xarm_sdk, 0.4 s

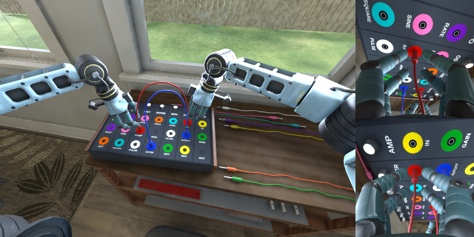R 531 23 123, 0 26 -97, -100 0 0, 20, tips 19 -18 131, 19 18 131, -19 18 131, -19 -18 131. L 451 244 123, 7 -25 -97, 96 27 0, 20, tips 19 18 131, 19 -18 131, -19 -17 131, -19 18 131. Base. Camera 131 15 536, 66 12 -75, 18 -98 0
right.set_servo_cartesian([531.1, 23.4, 122.9, -179.9, 15.0, -89.8])
right.set_gripper_position(149)
right.move_thumb(18.6, -17.8, 130.9)
right.move_index(18.6, 18.0, 131.1)
right.move_middle(-18.6, 18.3, 131.1)
right.move_ring(-18.6, -17.9, 131.1)
left.set_servo_cartesian([451.0, 243.7, 123.3, -180.0, 15.1, 105.4])
left.set_gripper_position(150)
left.move_thumb(18.6, 17.9, 130.9)
left.move_index(18.6, -18.0, 130.9)
left.move_middle(-18.6, -17.4, 131.1)
left.move_ring(-18.6, 18.1, 130.7)
base.move(0.0, 0.0, 0.0)

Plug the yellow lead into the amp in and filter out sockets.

right.set_servo_cartesian([530.9, 23.5, 194.6, -180.0, 12.8, -89.8])
right.set_gripper_position(163)
right.move_thumb(18.6, -18.2, 131.0)
right.move_index(18.6, 19.0, 131.1)
right.move_ring(-18.6, -18.9, 131.1)
left.set_servo_cartesian([451.7, 243.5, 195.2, -180.1, 12.6, 105.4])
left.set_gripper_position(164)
left.move_thumb(18.6, 18.6, 131.0)
left.move_index(18.6, -18.3, 131.0)
left.move_middle(-18.6, -18.4, 131.1)
left.move_ring(-18.6, 18.7, 131.0)
base.move(-0.1, -0.1, 0.0)
